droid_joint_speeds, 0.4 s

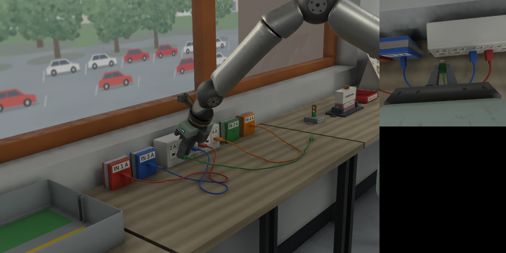R joints -31 51 -5 85 -32 20 57, 677 278 805, 50 0 -87, -1 -100 0, 17. Torso joints 473. Base. Camera -221 1237 1255, 65 -71 -27, -75 -66 -4

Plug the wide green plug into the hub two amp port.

[0.00, 0.01, 0.00, -0.01, 0.00, 0.00, 0.00, 1.00, 0.000, 0.000, 0.000, 0.000]
